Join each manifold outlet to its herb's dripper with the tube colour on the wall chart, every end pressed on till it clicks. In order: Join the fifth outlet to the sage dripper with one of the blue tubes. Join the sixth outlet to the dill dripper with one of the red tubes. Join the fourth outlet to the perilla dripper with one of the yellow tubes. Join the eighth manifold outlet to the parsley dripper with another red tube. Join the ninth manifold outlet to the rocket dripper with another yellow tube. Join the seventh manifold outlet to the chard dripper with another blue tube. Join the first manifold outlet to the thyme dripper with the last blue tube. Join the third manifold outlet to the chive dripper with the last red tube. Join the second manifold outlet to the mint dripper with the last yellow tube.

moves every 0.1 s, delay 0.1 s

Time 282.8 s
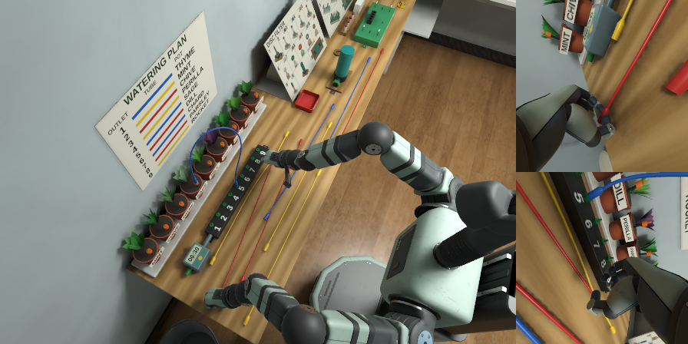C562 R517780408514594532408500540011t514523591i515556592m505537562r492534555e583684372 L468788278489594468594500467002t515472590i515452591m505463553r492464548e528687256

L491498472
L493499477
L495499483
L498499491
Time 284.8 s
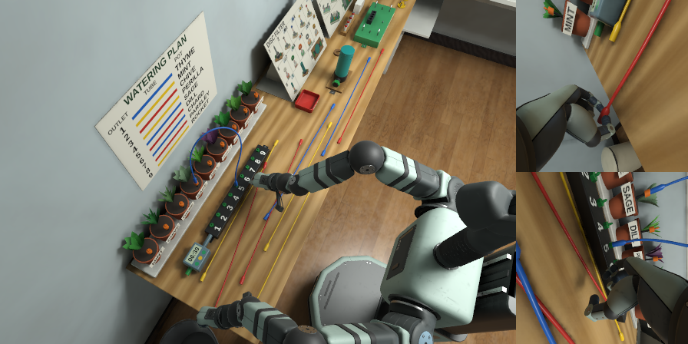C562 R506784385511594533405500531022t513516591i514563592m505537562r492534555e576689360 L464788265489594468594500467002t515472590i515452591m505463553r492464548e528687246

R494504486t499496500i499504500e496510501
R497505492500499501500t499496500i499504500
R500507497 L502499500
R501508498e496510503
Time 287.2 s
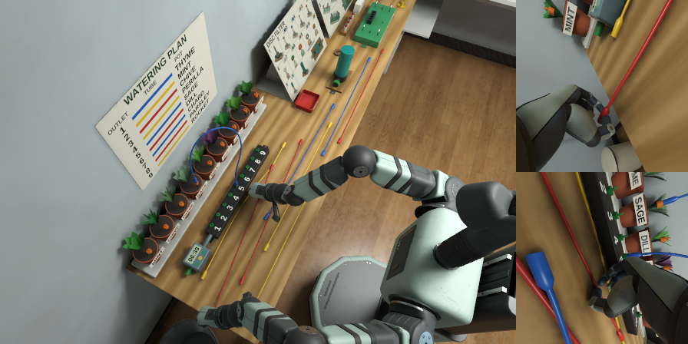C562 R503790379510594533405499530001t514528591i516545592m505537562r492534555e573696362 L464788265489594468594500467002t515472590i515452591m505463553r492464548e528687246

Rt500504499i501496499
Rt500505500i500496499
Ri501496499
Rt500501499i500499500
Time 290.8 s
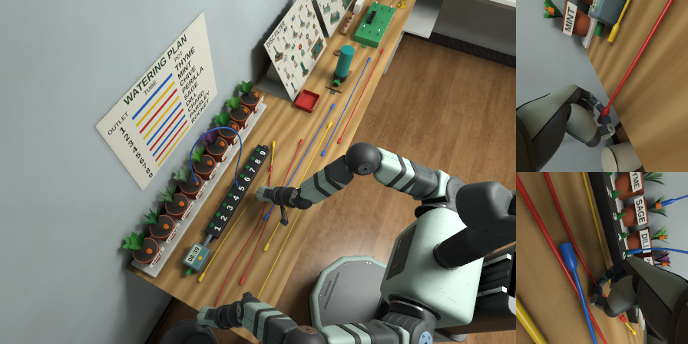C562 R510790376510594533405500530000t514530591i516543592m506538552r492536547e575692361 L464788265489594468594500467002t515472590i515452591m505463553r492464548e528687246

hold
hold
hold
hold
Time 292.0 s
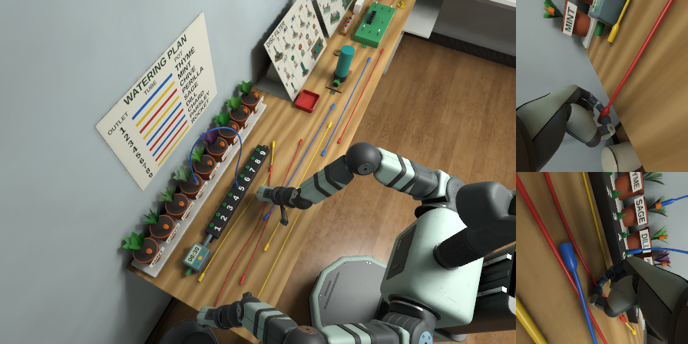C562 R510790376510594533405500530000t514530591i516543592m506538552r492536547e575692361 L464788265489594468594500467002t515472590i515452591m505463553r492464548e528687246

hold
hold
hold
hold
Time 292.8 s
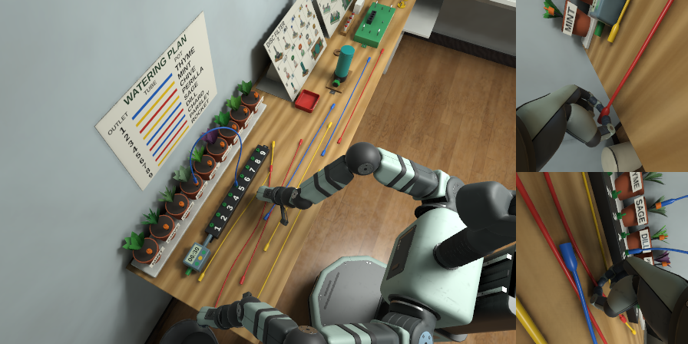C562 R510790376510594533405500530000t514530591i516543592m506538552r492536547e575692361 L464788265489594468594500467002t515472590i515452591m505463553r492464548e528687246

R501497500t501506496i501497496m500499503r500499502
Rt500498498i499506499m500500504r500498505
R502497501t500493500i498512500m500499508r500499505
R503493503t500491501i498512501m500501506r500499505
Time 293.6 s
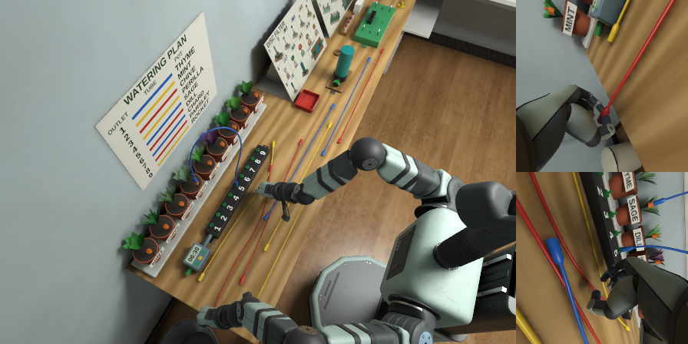C562 R512785379510594533405499530011t514523590i514556592m506537561r492533556e577688363 L464788265489594468594500467002t515472590i515452591m505463553r492464548e528687246

R505491528500494500500
R506493537500492500500
R507494543500491500500
R507495542500491500500
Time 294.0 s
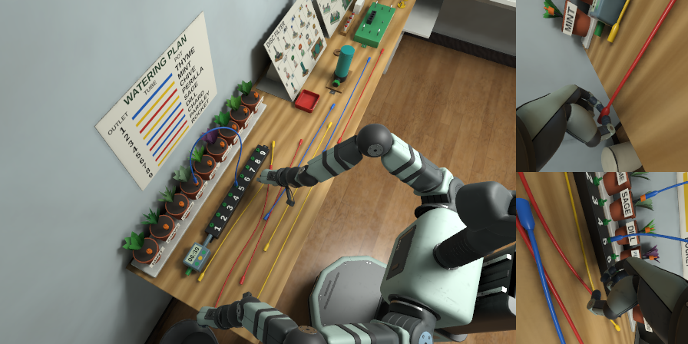C562 R513781391507594534402499521010t514523590i515556592m506537563r492533556e582684371 L464788265489594468594500467002t515472590i515452591m505463553r492464548e528687246

R506495537500492500500
R504496527500494500500
R503497519500496500500
R502498510
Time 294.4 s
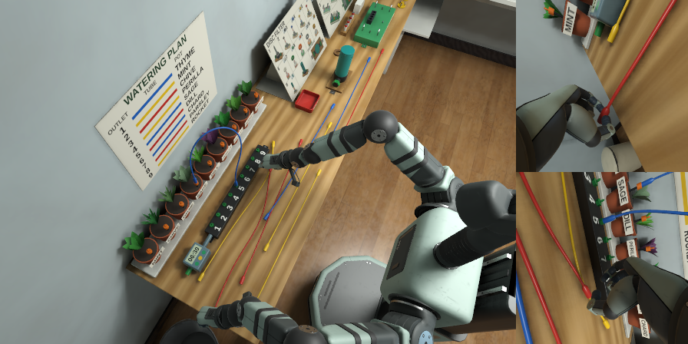C562 R515780405504594534401500510010t514523590i515556592m506537563r492533556e588683381 L464788265489594468594500467002t515472590i515452591m505463553r492464548e528687246

hold
hold
hold
R501505500
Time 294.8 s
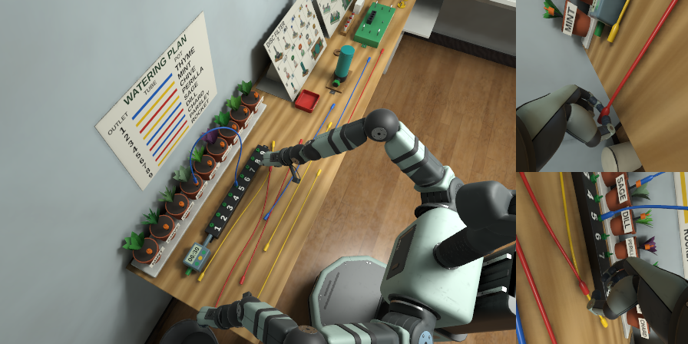C562 R515779407503594534400500510010t514523590i515556592m506537563r492533556e589683383 L464788265489594468594500467002t515472590i515452591m505463553r492464548e528687246

R501510501500501500500
R500513502
R500514503499502501500
R500512502
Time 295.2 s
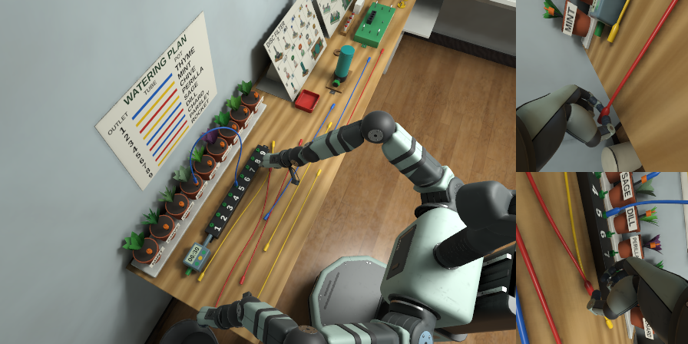C562 R515784407504594534401500511010t514523590i515556592m506537563r492533556e587686383 L464788265489594468594500467002t515472590i515452591m505463553r492464548e528687246

R502511501
R501508500
R501508500t500502500i500498500
R501505500t500505500i500495500
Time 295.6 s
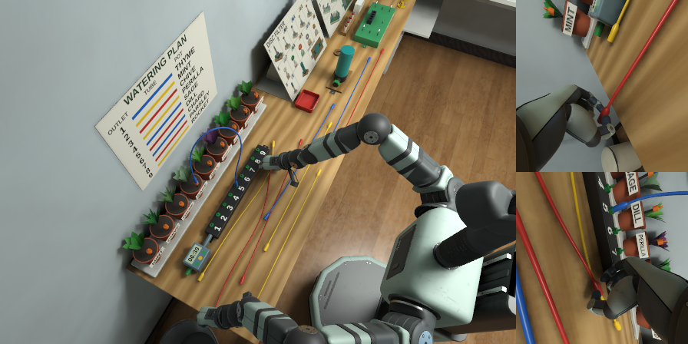C562 R515788408504594533401500512010t514523590i515556592m506537563r492533556e586689384 L464788265489594468594500467002t515472590i515452591m505463553r492464548e528687246

hold
R501501500i500495500
Ri500495500
Rt500501500i500495500
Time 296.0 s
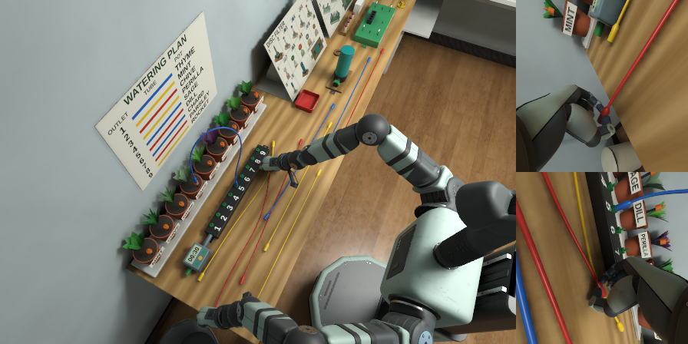C562 R515790408503594533401500512003t514528590i515550592m506537563r492533556e585690384 L464788265489594468594500467002t515472590i515452591m505463553r492464548e528687246

Rt500499499i500499499r500500499
Rt501503497i501496497m500500498r500500498
Rt501508496i501493495m500500497r500500497
Rt501508496
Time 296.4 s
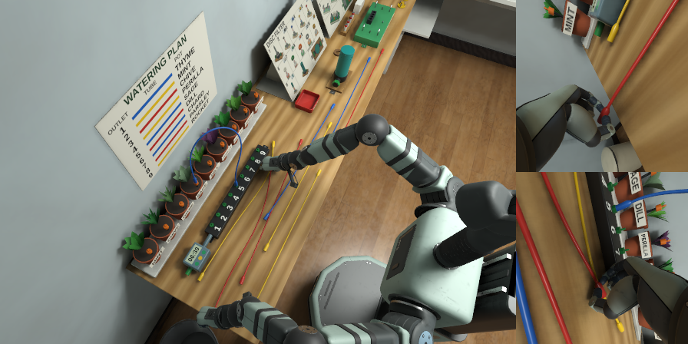C562 R515790408503594533401500512002t515527589i515548591m506537562r492533554e585691384 L464788265489594468594500467002t515472590i515452591m505463553r492464548e528687246

Rt501509497i502491496m500500497r500500498
Rr500500498
Rt501509496m500500497r500500498
Rt501510496i501490495r500500498
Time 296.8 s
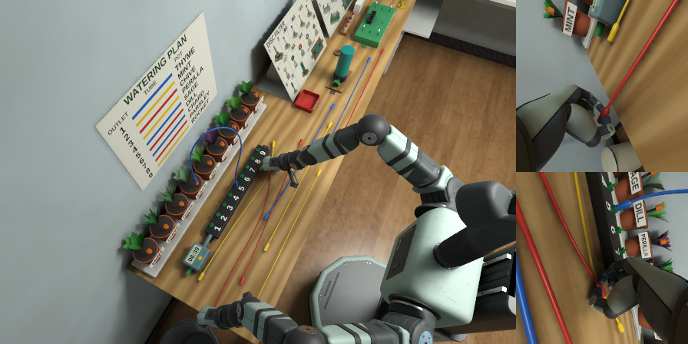C562 R515790408503594533401499512002t515528590i517548592m506537558r492533552e585691384 L464788265489594468594500467002t515472590i515452591m505463553r492464548e528687246

hold
Rm500500498r500500498
hold
R502496501 L501499502
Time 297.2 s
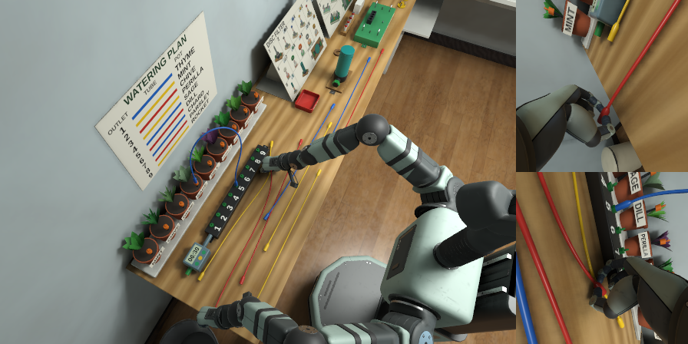C562 R515790408503594533401499512001t514528590i520546592m506537556r492533549e585691384 L464788265489594468594500467002t515472590i515452591m505463553r492464548e528687246

R503491503t501510495m500500498r500501499 L502498506
R505487506500501500500 L503497510
R506485507500502501500 L504496513
R508487508500504501500 L504496514
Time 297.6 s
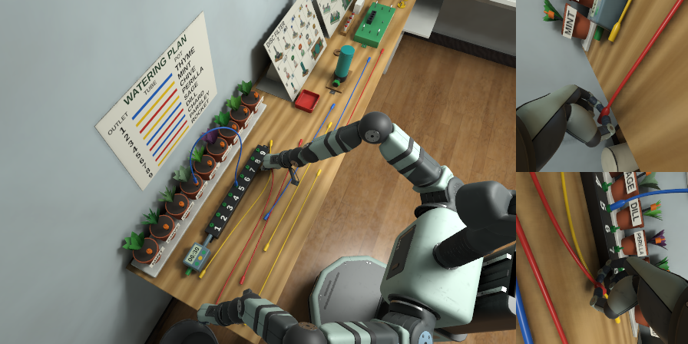C562 R516786409504594533401500513000t514529590i520546592m506537554r492534548e587688384 L464788268489594468594500467002t515472590i515452591m505463553r492464548e528687248

R510490509500506500500i497491494m500501499r500501499 L503497514
R512492509500508500500 L503497515
R512492509500509500500 L503497515
R512492509500508500500 L504497514
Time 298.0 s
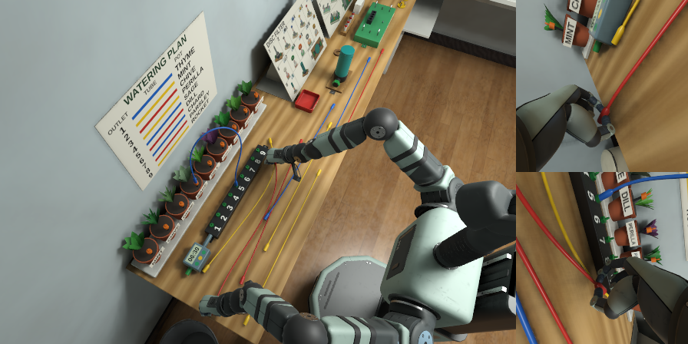C562 R520782413506594533402499522001t513529590i520546592m506538553r492535547e589685385 L465787274489594468594500467002t515472590i515452591m505463553r492464548e528686252

R512492510500508500500 L504497514
R511493509500508500500 L503497513
R510494507500507500500 L502497510
R507495505500505500500 L502498507
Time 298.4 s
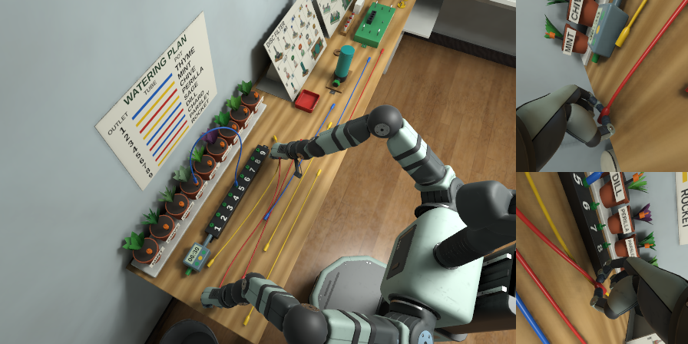C562 R524779417510594532406499533001t513529590i520546592m506538553r492535547e591682385 L466786280489594468594500467002t515472590i515452591m505463553r492464548e528686256

R504497502
hold
hold
hold
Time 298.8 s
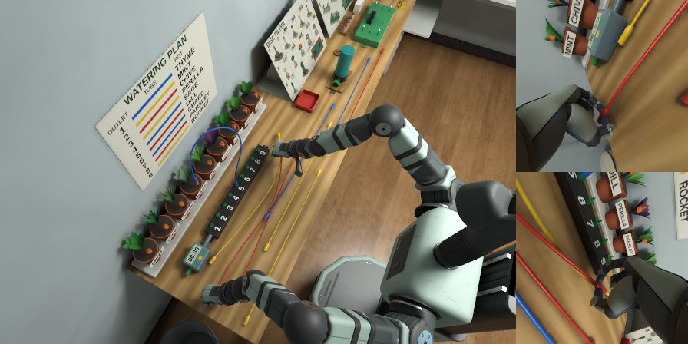C562 R525779418511594531407499536001t513529590i520546592m506538553r492535547e592681385 L466786281489594468594500467002t515472590i515452591m505463553r492464548e529686258

hold
hold
hold
hold
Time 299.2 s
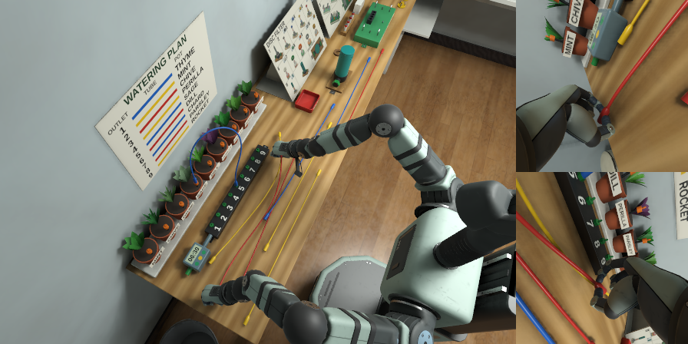C562 R525779418511594531407499536001t513529590i520546592m506538553r492535547e592681385 L466786281489594468594500467002t515472590i515452591m505463553r492464548e529686258

hold
hold
hold
hold
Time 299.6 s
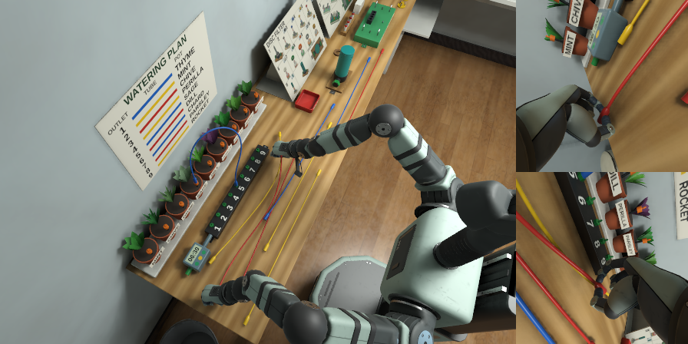C562 R525779418511594531407499536001t513529590i520546592m506538553r492535547e592682385 L466786281489594468594500467002t515472590i515452591m505463553r492464548e529686258

hold
hold
hold
hold
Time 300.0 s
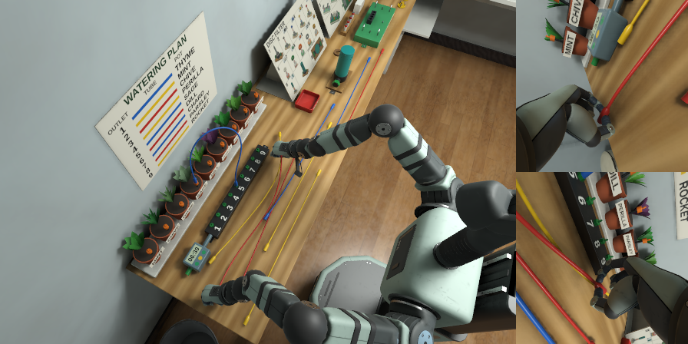C562 R525779418511594531407499536001t513529590i520546592m506538553r492535547e592682385 L466786281489594468594500467002t515472590i515452591m505463553r492464548e529686258

hold
hold
hold
hold
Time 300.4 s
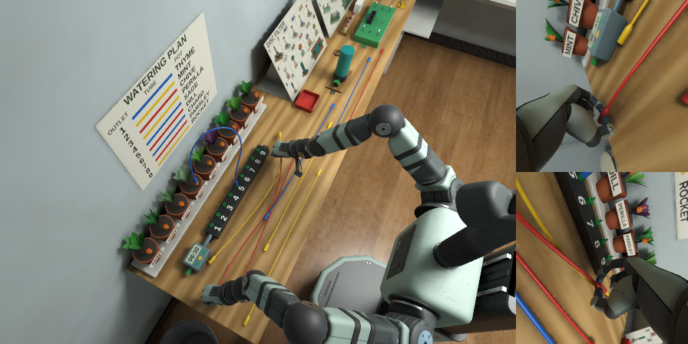C562 R525779418511594531407499536001t513529590i520546592m506538553r492535547e592682385 L466786281489594468594500467002t515472590i515452591m505463553r492464548e529686258

hold
hold
hold
hold
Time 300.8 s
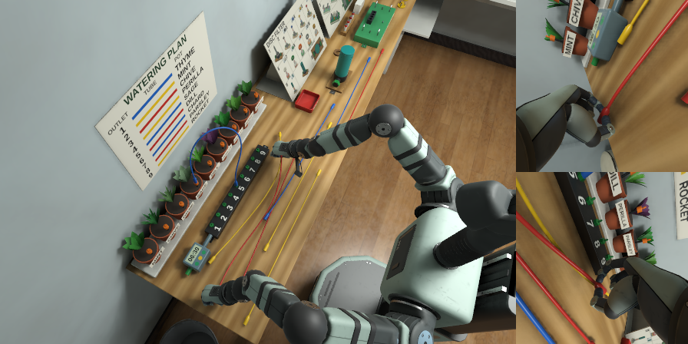C562 R525779418511594531407499536001t513529590i520546592m506538553r492535547e592682385 L466786281489594468594500467002t515472590i515452591m505463553r492464548e529686258

hold
hold
hold
hold
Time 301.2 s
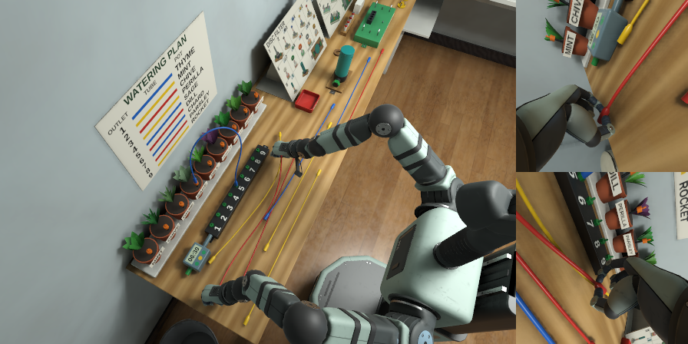C562 R525779418511594531407499536001t513529590i520546592m506538553r492535547e592682385 L466786281489594468594500467002t515472590i515452591m505463553r492464548e529686258

hold
hold
hold
hold
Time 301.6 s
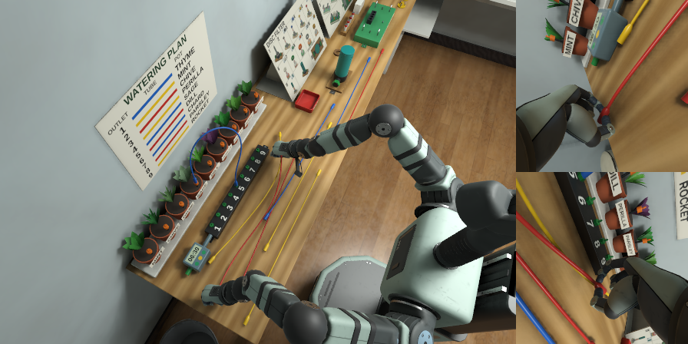C562 R525779418511594531407499536001t513529590i520546592m506538553r492535547e592682385 L466786281489594468594500467002t515472590i515452591m505463553r492464548e529686258

hold
hold
hold
hold
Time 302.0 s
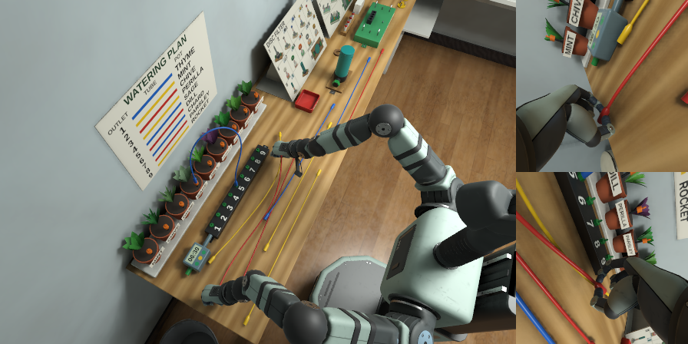C562 R525779418511594531407499536001t513529590i520546592m506538553r492535547e592682385 L466786281489594468594500467002t515472590i515452591m505463553r492464548e529686258

hold
hold
R501499501e501503504 L501499501
R503497503498501500500 L502499504
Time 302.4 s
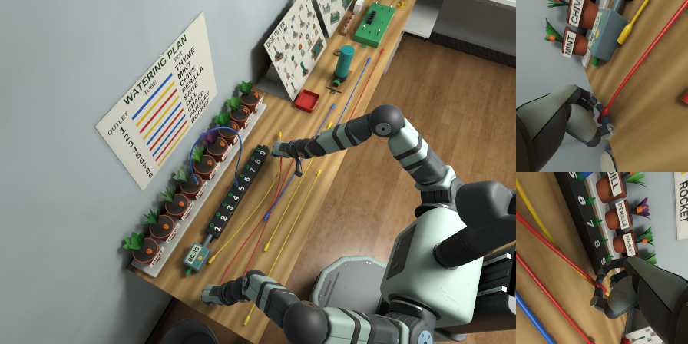C562 R525779418511594531407499536001t513529590i520546592m506538553r492535547e592682385 L466786281489594468594500467002t515472590i515452591m505463553r492464548e529686258

R505494505495503501500 L505499508500501500500
R507491508493504502500 L508499513500502501500
R509490511492505502500 L509499517500503501500
R509488512492506502500 L510499520500503500500
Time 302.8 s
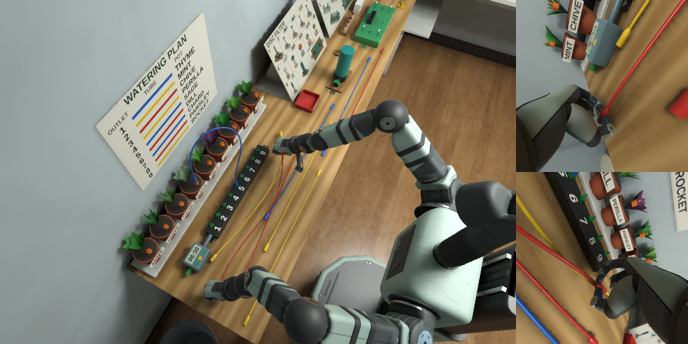C562 R527776420511596524408501540001t513529590i520546592m506538553r492535547e595681388 L468786285488594468594500465002t515472590i515452591m505463553r492464548e529686260

R509488512492506502500 L511499521500503500500
R509489511491506501500 L511500520500503500500
R509489511491506501500 L511500520500503500500e500503510
R509489511491506502500 L511500520500503500500e500503510
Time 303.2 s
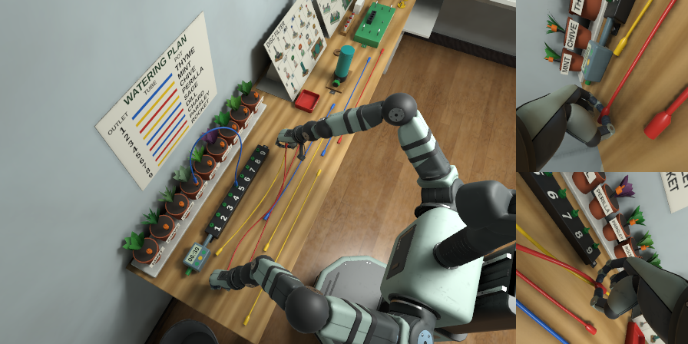C562 R531772425511599511412504547001t513529590i520546592m506538553r492535547e602679393 L472786294486594468592500461002t515472590i515452591m505463553r492464548e530685265

R509489512492505502500 L510500520500503500500e501502512
R509489512492505502500 L510499520500503500500e502502514
R509489512491506502500 L510499520501503500500e503502514
R509489511491506502500 L509500517500503500500e503502512
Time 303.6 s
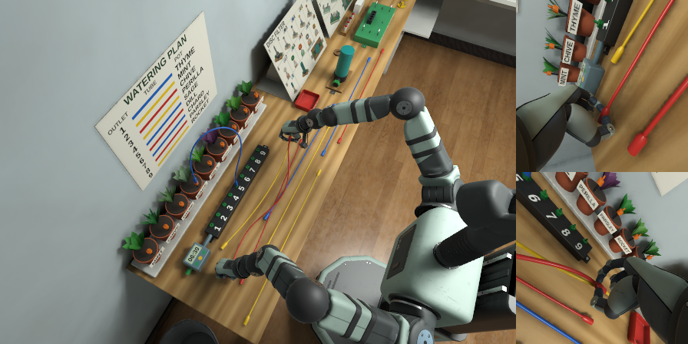C562 R534768430508600498416508554001t513529590i520546592m506538553r492535547e608679398 L476786302485594469590500457002t515472590i515452591m505463553r492464548e530686270

R509488511492506501500 L508501514500503500500
R509488511492506501500 L506503510
R509489510492505502500 L504506506
R507491508493504502500 L503507504
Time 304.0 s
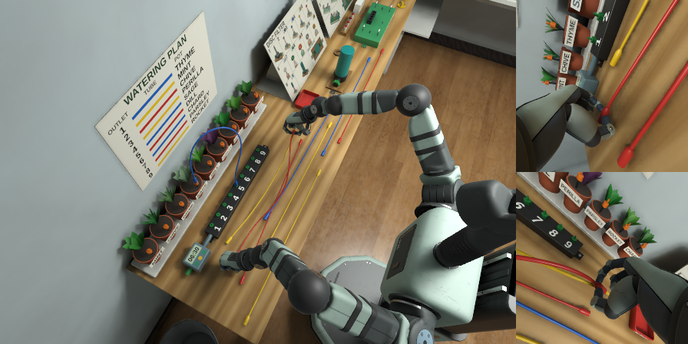C562 R537763434505599485421514560001t513529590i520546592m506538553r492535547e613679401 L478787308484594470589500454002t515472590i515452591m505463553r492464548e531686274

R506493506494504501500 L503507503t500498500
R503496503 Lt500499500i500501499
L501501500t500500499i500499500
Lt500500499
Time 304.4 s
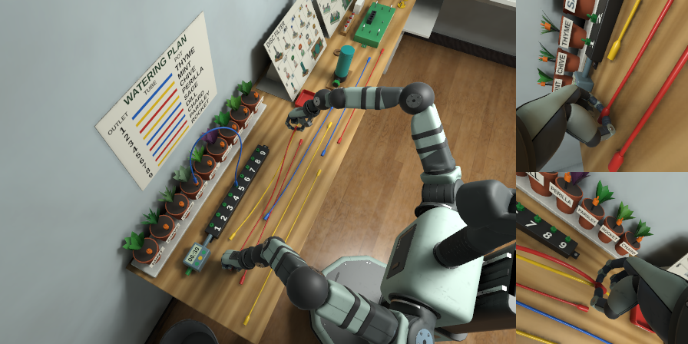C562 R539761437503597478423517562001t513529590i520546592m506538553r492535547e616680403 L479789310484594469589500454003t515473590i515452591m505463553r492464548e531688276

R501498498 Lt500501500i500499500
Lt500502500i500499500
Lt500504501i499497500
Lt500506500i499492500m500501503r500501502
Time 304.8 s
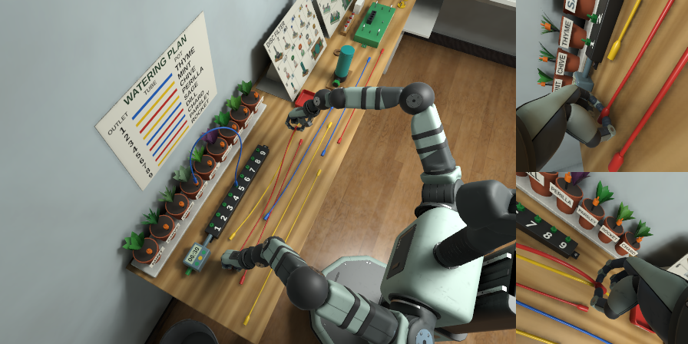C562 R539761436503597478423517562001t513529590i520546592m506538553r492535547e616680403 L479789310484594470589500454006t514475590i515450591m505462553r492464548e531688276

Lt500504500m500500505r500502505
Lm500501506r500502506
Lm500500505
Lm500500504r500500503
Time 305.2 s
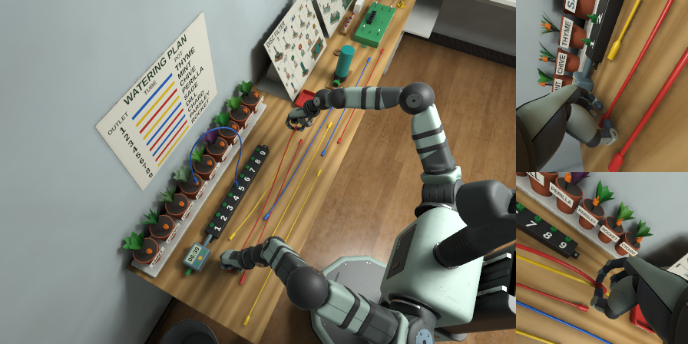C562 R539761437503597478423517562001t513529590i520546592m506538553r492535547e616680403 L479789310484594470589500454013t514479590i514443591m505464559r492466553e531688276

L500498499t500499500r500500502
L501493500t500498500i500502499
L502487502t500499500i500501500
L504482505t500499500i500501500
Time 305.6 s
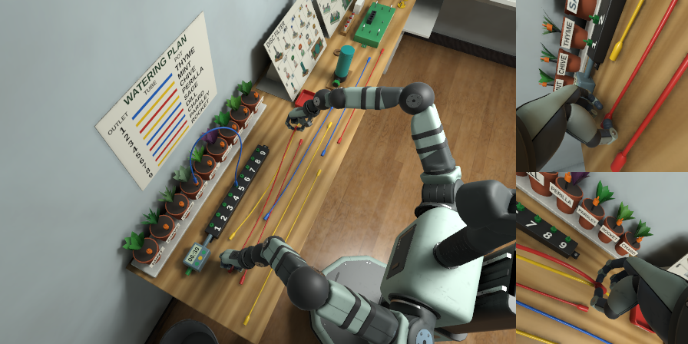C562 R539761437503597478423517562001t513529590i520546592m506538553r492535547e616680403 L479787310484594470589500454012t514478590i514443591m505463562r492466555e531688276

L504480509500501500500t500496499i500504499m500500499r500500499
L504485516500503500500t500500501i500501500m500500501r500501500
L502490525500504500500t500496499i500504499m500500499r500500499
L502495536500506500500t500501501i500499501m500500501r500500501
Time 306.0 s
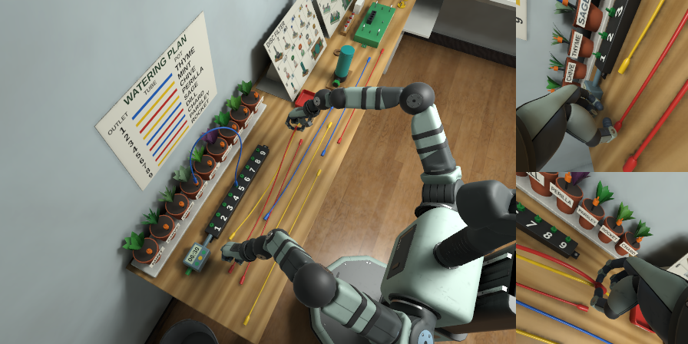C562 R539761436503597478423516562001t513529590i520546592m506538553r492535547e616680403 L481781315483594470588500452009t514476590i515445591m505463562r492466555e534684277

L503497543500507500500
L503497543500508500500
L503497537500507501500
L502498527501505501500
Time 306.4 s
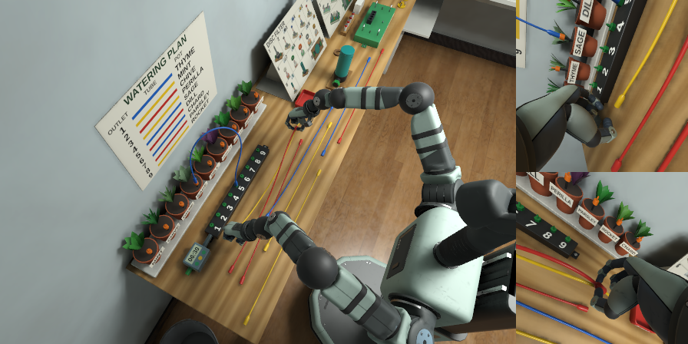C562 R539761437503597478423517562001t513529590i520546592m506538553r492535547e616680403 L481780333481594471583500444010t514477591i515445592m505463563r492466556e537687286

L502499518501503500500
L501499508500502500500
hold
hold
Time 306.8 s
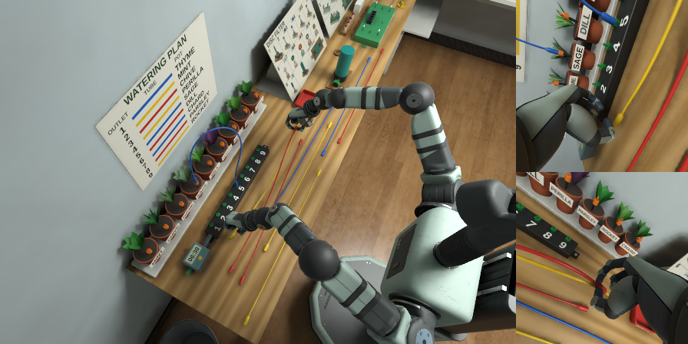C562 R539761437503597478423517562001t513529590i520546592m506538553r492535547e616680403 L482779340479594472580500440010t514477591i515445592m505463563r492466556e539689291

hold
hold
hold
L500499498
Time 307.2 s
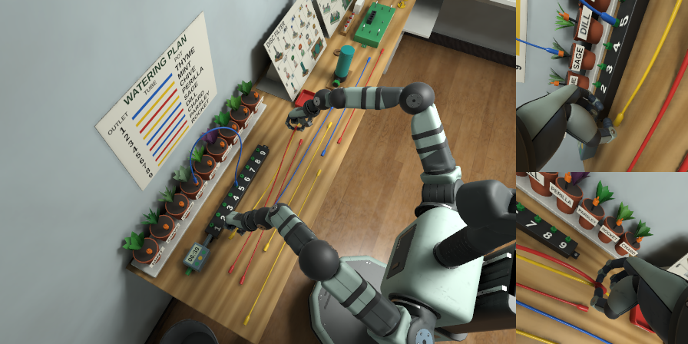C562 R539761437503597478423517562001t513529590i520546592m506538553r492535547e616680403 L481779340479594472580500440010t514477591i515445592m505463563r492466556e539689291

hold
L500499498
hold
hold
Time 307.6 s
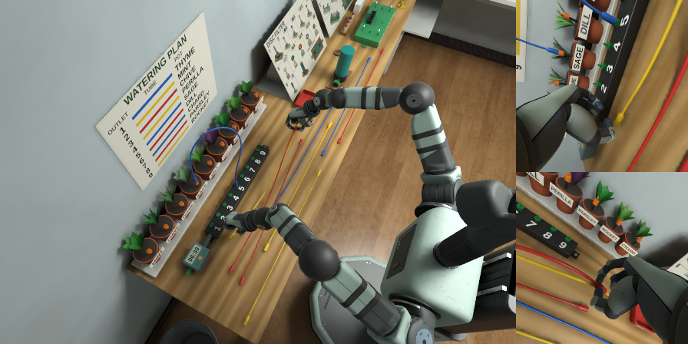C562 R539761437503597478423517562001t513529590i520546592m506538553r492535547e616680403 L481779340479594472580500440010t514477591i515445592m505463563r492466556e539689291

L499502497502500499500
L498505496504500497500
L496509495505500496500
L496511494506500495500
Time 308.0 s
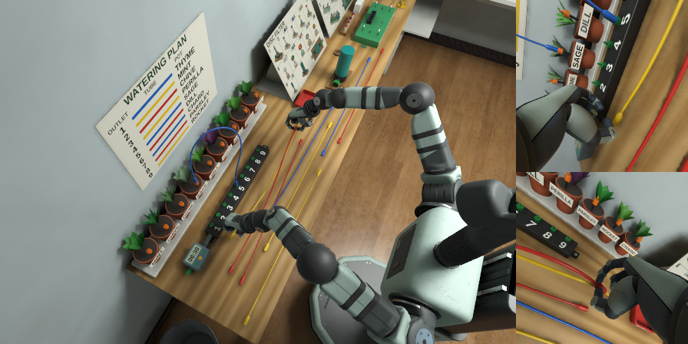C562 R539761437503597478423517562001t513529590i520546592m506538553r492535547e616680403 L481781339481595476580500440010t514477591i515445592m505463563r492466556e537689289

L496512494506500495500
L496511495506499496500
L498509497
L500509498502500499500
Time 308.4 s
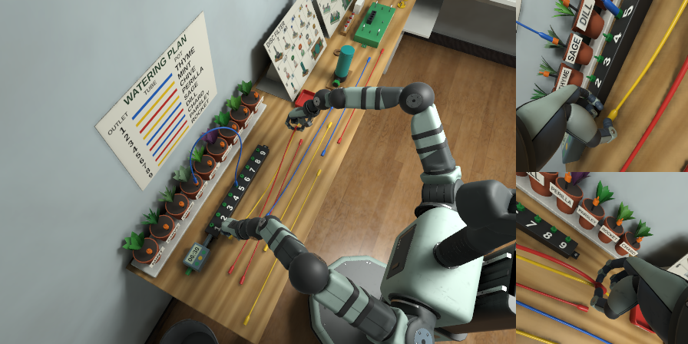C562 R539761436503597478423517562001t513529590i520546592m506538553r492535547e616680403 L479786338488598483581500441010t514477591i515445592m505463563r492466556e533692285

L500509499
L500508498t500498500i500502500
L500508498t500495500i500504500
Li500505500
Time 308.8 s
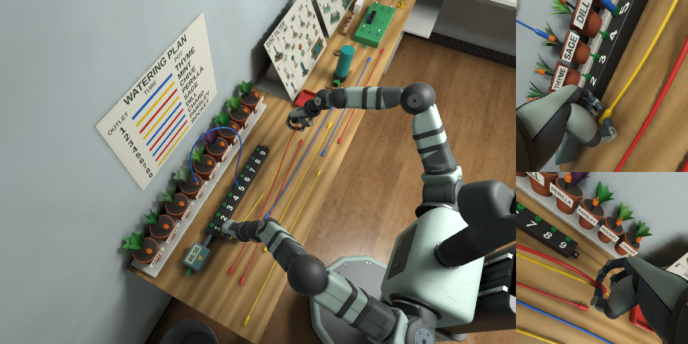C562 R540761436503597478423516562001t513529590i520546592m506538553r492535547e616680403 L479789338487598485580501440008t514476591i515447591m505463563r492466556e532694284

R499500499 L499504499i500505500
L499504498t500498500i500505500
Li500505500
Lt500501499i500501499
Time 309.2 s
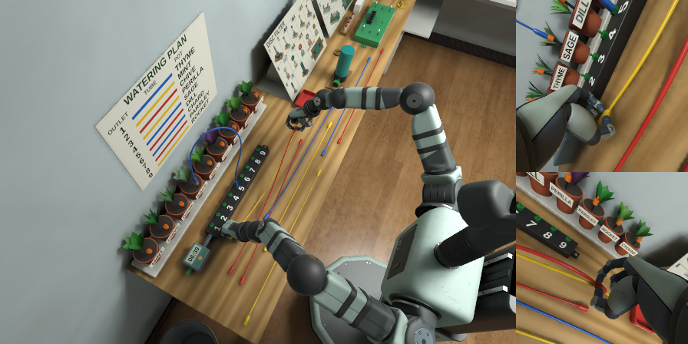C562 R539761437503597478423516562001t513529590i520546592m506538553r492535547e616680403 L479789338487598485580502440002t514472591i515452592m505463563r492466556e531695284

Lt501497497i501504497m500500498r500500498
Lt501493495i502507495m500500497
Lt501491496i502508496r500500497
Lt501490496i501509496m500500497
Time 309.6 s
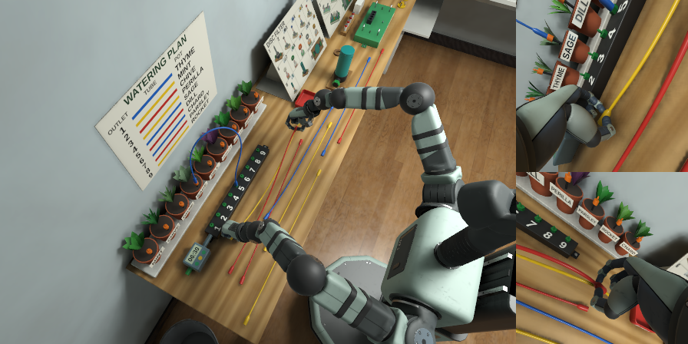C562 R539761436503597478423516562001t513529590i520546592m506538553r492535547e616680403 L479790338487598485580502440002t515473590i516453591m505463560r492466554e531695284

Lr500500498
Li501509495m500500497r500500498
Lr500500498
hold
